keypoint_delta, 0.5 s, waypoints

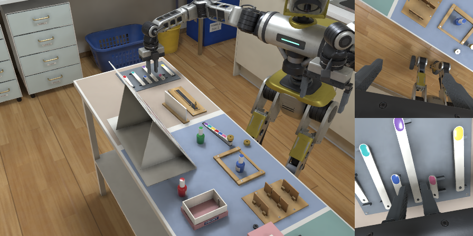R -125 908 1566, 0 100 0, 87 0 49, 24. L 427 648 933, 0 100 0, -73 0 68, 110. Base. Camera 950, 0 61 80, 100 1 0

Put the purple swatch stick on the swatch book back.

R501522501499500499499500499 L500500500
